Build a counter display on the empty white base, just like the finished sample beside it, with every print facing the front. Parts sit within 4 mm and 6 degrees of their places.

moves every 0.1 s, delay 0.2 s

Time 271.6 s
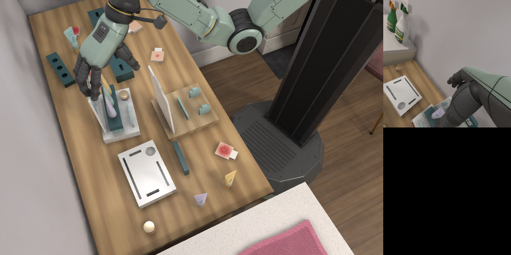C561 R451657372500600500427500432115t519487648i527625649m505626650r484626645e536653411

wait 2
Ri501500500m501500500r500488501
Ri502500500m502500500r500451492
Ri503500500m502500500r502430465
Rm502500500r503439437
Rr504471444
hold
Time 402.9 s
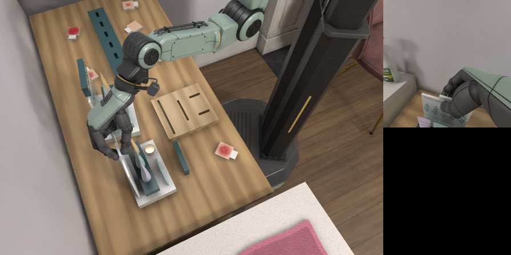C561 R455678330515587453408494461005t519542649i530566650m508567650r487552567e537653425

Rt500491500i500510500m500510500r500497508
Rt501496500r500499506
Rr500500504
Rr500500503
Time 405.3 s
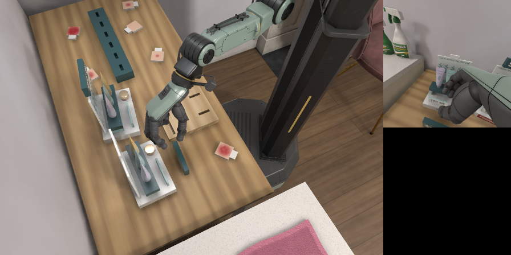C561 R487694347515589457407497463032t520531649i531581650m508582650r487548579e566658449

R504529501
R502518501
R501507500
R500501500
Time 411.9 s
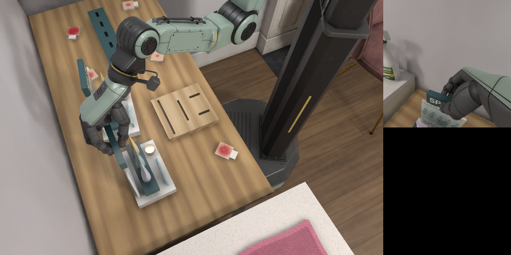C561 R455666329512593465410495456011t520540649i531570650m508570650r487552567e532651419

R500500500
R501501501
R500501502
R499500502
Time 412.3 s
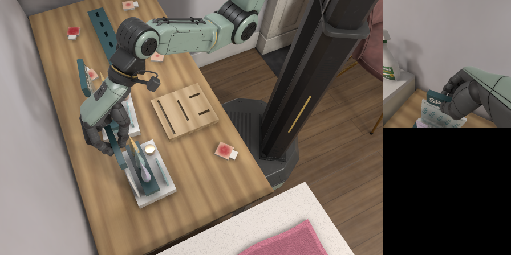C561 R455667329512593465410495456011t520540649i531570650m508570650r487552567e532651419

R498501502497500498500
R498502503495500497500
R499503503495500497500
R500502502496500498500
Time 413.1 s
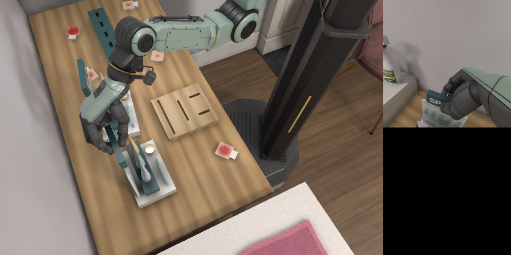C561 R454668331516590458410495456011t520540649i531570650m508570650r487552567e533652421

R500506500
R500506500
R500505500
hold
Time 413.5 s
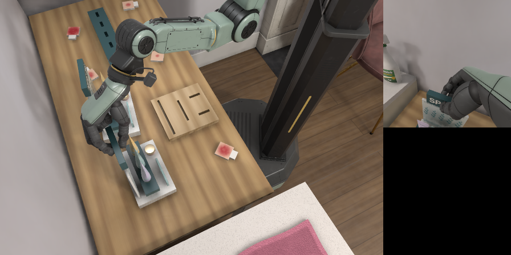C561 R454669330516589458410495456011t520540649i531570650m508570650r487552567e534652422

R501501500
hold
R500501500500499499500
hold
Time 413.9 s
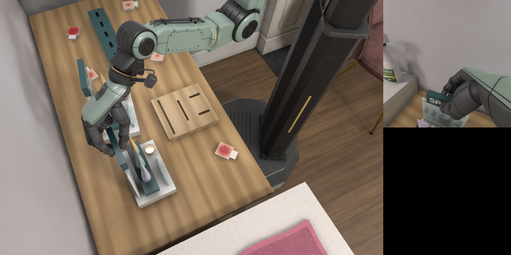C561 R455670330516589457410495456011t520540649i531570650m508570650r487552567e534652422

R500501500500500500500
Rt501509497i499495498m500495498
Rt500503499i500498499m500498499
Rt500499500i500501500m500501500
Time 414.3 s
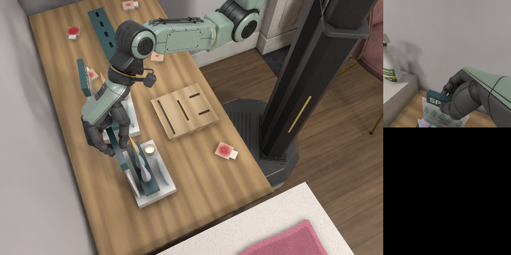C561 R455670330516589457410495456011t520540649i531570650m508570650r487552567e534652422

hold
Ri500501500m500501500
Rt500499500i500501500m500501500
Rt500497500i500503500m500503500
Rt500493500i500508500m500509500r500498504
Rt500491500i500510500m500511500r500497507
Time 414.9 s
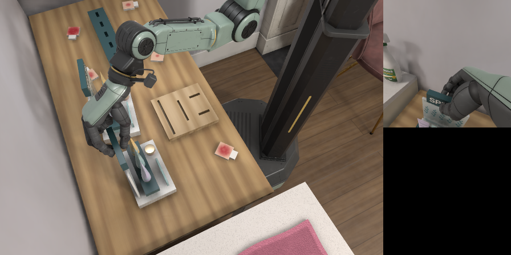C561 R455671330516589457410495456015t520538649i531572650m508572650r487552567e534652422

Rt500490500i500511500m500512500r500497509
Rt500489500i499511500m500511500r500498507
Rt500489500i499511500m500510500r500499505
Rt500488500i500511500m500511500r500500503
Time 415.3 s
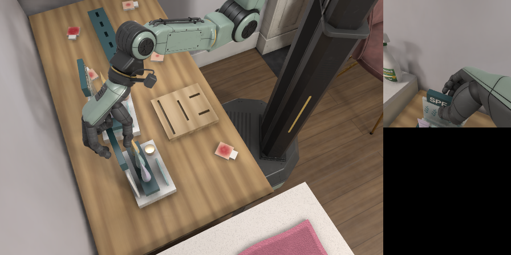C561 R455671330516589457410495456037t520528649i531583650m508584650r487549575e534652422

Rt500491500i500509500m500509500r500500502
Rt500495500
Ri500503500r500500501
hold
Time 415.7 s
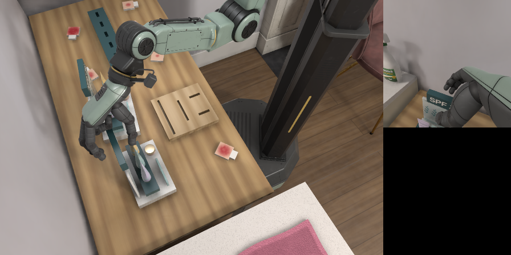C561 R455671330516589457410495456063t520515649i531596650m508597650r487548579e534652422

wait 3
R500498500
R500491500
R500483500
R501474502
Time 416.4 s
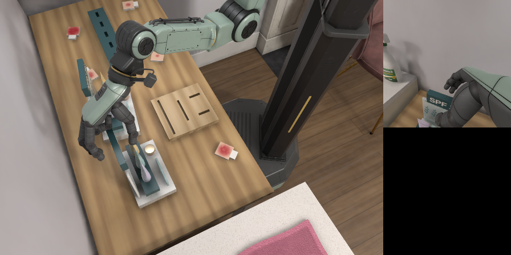C561 R455670330516589457410495456065t520514649i531598650m508598650r487548580e534652422

R505468505
R514469515
R524474526
R533482534
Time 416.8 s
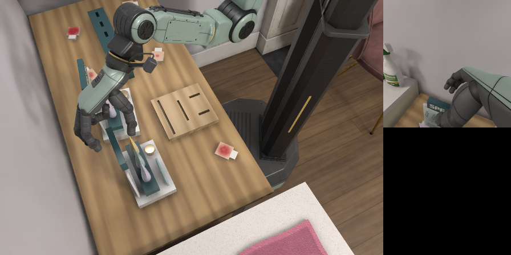C561 R456658332516589457410495456065t520514649i531598650m508598650r487548580e532651421

R536488537
R533494535
R527498529
R520500521
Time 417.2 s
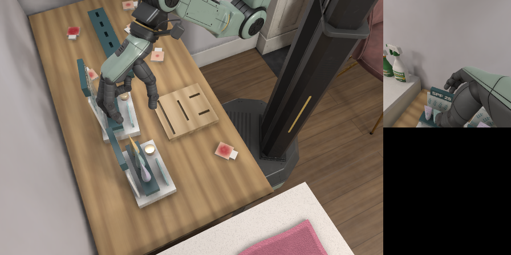C561 R470650347515589457410494456065t520514649i531598650m508598650r487548580e540655428

R514500514
R508501508
hold
R500501500
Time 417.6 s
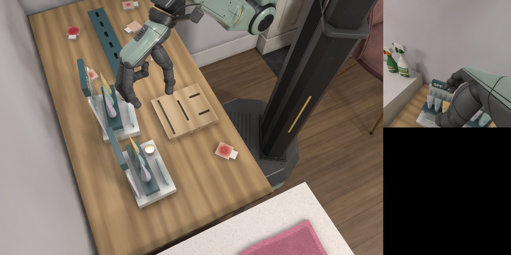C561 R478650356516589457410495456065t520514649i531598650m508598650r487548580e548657435

hold
hold
hold
hold
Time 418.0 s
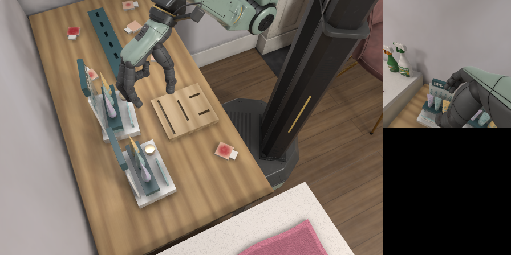C561 R478650356516589457410495456065t520514649i531598650m508598650r487548580e549657435

hold
hold
hold
hold
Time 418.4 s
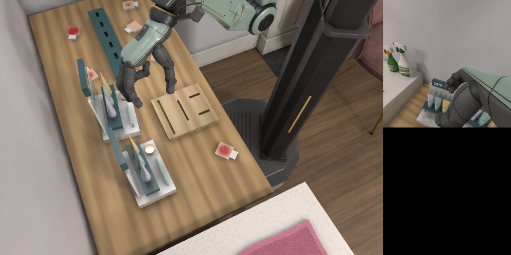C561 R478650356516589457410495456065t520514649i531598650m508598650r487548580e549657435

hold
hold
hold
hold
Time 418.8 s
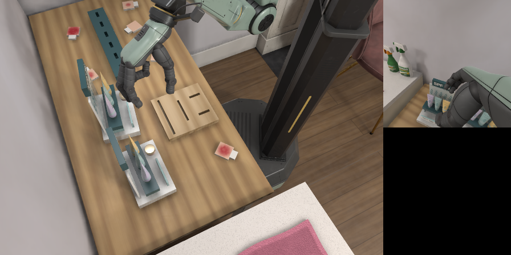C561 R478650356516589457410495456065t520514649i531598650m508598650r487548580e549657435

done
